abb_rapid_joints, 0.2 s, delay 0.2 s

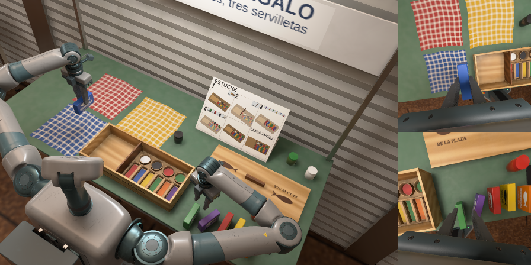R joints 88 55 -82 137 93 -94 101, 425 -242 123, 0 1 -100, -33 -95 -1, 44. L joints 122 68 -104 105 105 -101 38, 520 450 267, 0 0 -100, 0 -100 0, 27. Torso joints 693. Base. Camera -221 -472 1390, 59 26 -77, 49 -87 8
T_ROB_R: MoveAbsJ [87.8,55.2,-82.3,137.1,93.1,-94.2,100.9], vmax, fine, tool0;
T_ROB_R: g_MoveTo 43.9;
T_ROB_L: MoveAbsJ [121.7,68.0,-104.2,105.4,105.4,-101.3,37.7], vmax, fine, tool0;
T_ROB_L: g_MoveTo 27.4;
Set_torso [693.0];
Set_base [0.0,0.0,0.0];

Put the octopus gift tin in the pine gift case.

T_ROB_R: MoveAbsJ [81.8,63.6,-84.7,137.9,85.9,-91.3,94.7], vmax, fine, tool0;
T_ROB_L: MoveAbsJ [121.7,68.0,-104.3,105.3,105.3,-101.3,37.7], vmax, fine, tool0;
T_ROB_L: g_MoveTo 20.7;
Set_base [-0.1,0.0,0.0];
